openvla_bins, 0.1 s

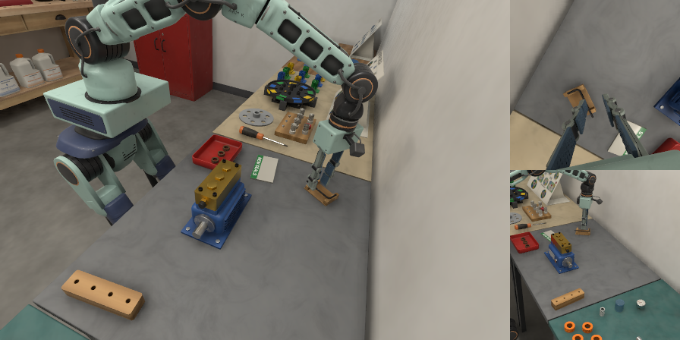R 183 29 702, -12 75 65, -87 24 -43, 36. Base. Camera 541, 10 -76 -64

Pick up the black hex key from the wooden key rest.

133 131 133 129 123 123 67 128 128 128
